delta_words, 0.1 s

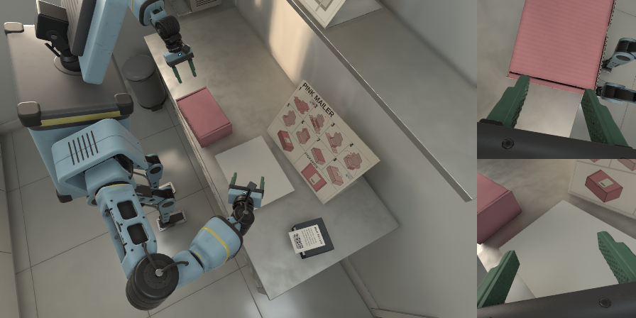R 38 910 357, 15 48 86, 99 -1 -16, 90. L -225 889 825, 23 90 -36, -85 1 -52, 60. Base. Camera 1071, 0 90 43, 100 0 0

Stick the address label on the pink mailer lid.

R right 18 down 2 near 36 tipaway 4 cw 8 L right 0 tipaway 0 B500500500
